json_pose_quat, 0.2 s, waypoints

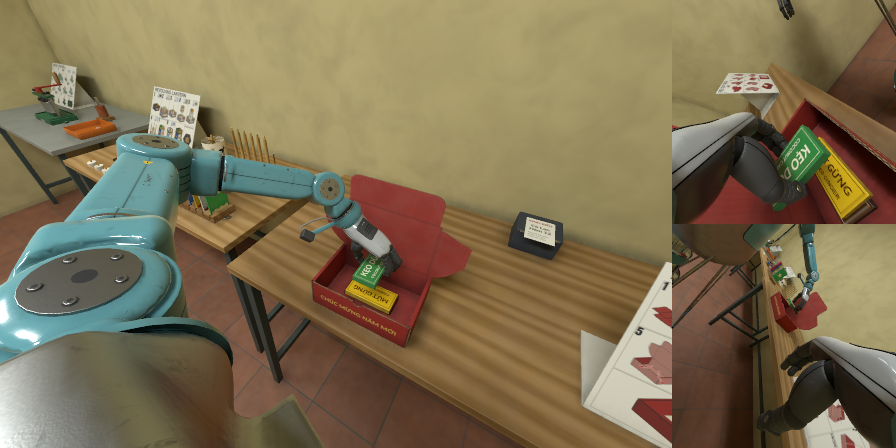R 330 -292 125, 33 15 -93, 24 94 24, 70, tips 15 4 124, 21 89 126, 4 89 125. L 471 363 127, 25 6 -97, -35 94 -4, 49, tips 15 -13 124, 21 -76 125, 5 -77 125. Base. Head 51 38. Camera 121 68 598, 49 62 -61, 78 -62 0
{"right": {"position": [0.330, -0.292, 0.125], "rotation": [0.155, 0.140, 0.973, 0.099], "gripper": 0.070, "thumb": [0.015, 0.004, 0.124], "index": [0.021, 0.089, 0.126], "middle": [0.004, 0.089, 0.125]}, "left": {"position": [0.471, 0.363, 0.127], "rotation": [0.132, -0.179, 0.975, 0.005], "gripper": 0.049, "thumb": [0.015, -0.013, 0.124], "index": [0.021, -0.076, 0.125], "middle": [0.005, -0.077, 0.125]}, "base": [0.000, 0.000, 0.000], "head": [0.898, 0.660]}

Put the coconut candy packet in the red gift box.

{"left": {"position": [0.471, 0.363, 0.094], "gripper": 0.034, "thumb": [0.017, -0.043, 0.117], "index": [0.021, -0.057, 0.121], "middle": [0.004, -0.067, 0.123]}, "head": [0.896, 0.662]}
